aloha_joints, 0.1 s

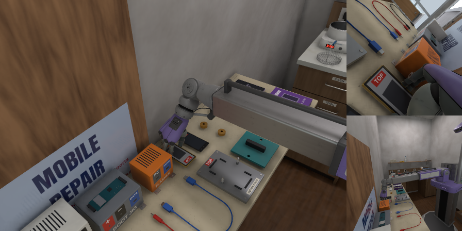R joints 20 84 317 38 -84 -102, 831 -171 917, 12 -3 -99, 25 97 0, 53, tips 16 14 122, 23 82 124, 6 81 123, -8 28 69, -16 30 59. Torso joints 695. Base. Camera 539 393 1618, 35 -68 -65, -91 -42 -5
[0.356, 1.474, 0.317, 0.660, -1.459, -1.783, 0.57, 0.016, 0.014, 0.122, 0.023, 0.082, 0.124, 0.006, 0.081, 0.123, -0.008, 0.028, 0.069, -0.016, 0.030, 0.059, 0.695, 0.000, 0.000, 0.000]

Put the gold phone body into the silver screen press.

[0.357, 1.486, 0.313, 0.660, -1.463, -1.769, 0.41, 0.016, 0.038, 0.116, 0.023, 0.075, 0.124, 0.006, 0.064, 0.119, -0.008, 0.028, 0.065, -0.016, 0.030, 0.058, 0.695, 0.000, 0.000, 0.000]
